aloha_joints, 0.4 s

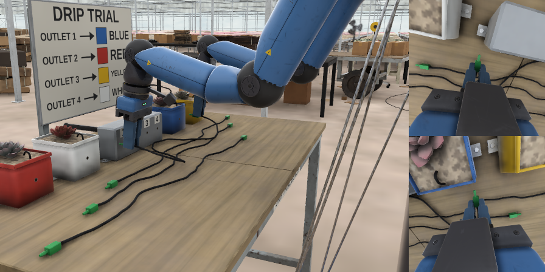R joints 7 20 86 1 -97 -5, 586 -272 866, 16 0 -99, -3 -100 0, 12. L joints -9 20 84 -2 -96 11, 586 141 861, 15 1 -99, 3 -100 -1, 12. Torso joints 701. Base. Camera 11 992 1144, 39 -89 -25, -92 -40 1
[-0.161, 0.356, 1.471, -0.035, -1.677, 0.187, 0.13, 0.116, 0.346, 1.500, 0.015, -1.688, -0.085, 0.13, 0.701, 0.000, 0.000, 0.000]

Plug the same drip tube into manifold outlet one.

[-0.168, 0.359, 1.465, -0.024, -1.668, 0.165, 0.00, 0.117, 0.350, 1.492, 0.022, -1.687, -0.109, 0.00, 0.701, 0.000, 0.000, 0.000]
